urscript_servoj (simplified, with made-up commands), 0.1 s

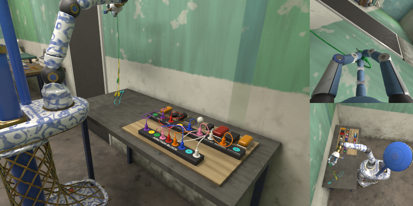R joints 21 16 25 68 66 71 -78, 578 209 651, 33 92 -24, 7 23 97, 5, tips 0 -7 144, 12 4 146, -11 4 145. Torso joints 578. Base. Camera -262 -1070 558, 65 66 -37, 72 -70 1
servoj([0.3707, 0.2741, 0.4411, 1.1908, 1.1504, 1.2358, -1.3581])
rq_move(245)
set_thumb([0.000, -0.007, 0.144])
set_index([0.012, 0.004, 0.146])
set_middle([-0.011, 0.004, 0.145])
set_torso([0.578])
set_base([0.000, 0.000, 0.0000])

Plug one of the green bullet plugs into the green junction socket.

servoj([0.4086, 0.2403, 0.4369, 1.2543, 1.1827, 1.2577, -1.4009])
rq_move(255)
set_thumb([0.000, -0.001, 0.140])
set_index([-0.002, -0.001, 0.138])
set_middle([0.003, -0.002, 0.137])
set_base([0.000, 0.000, -0.0002])
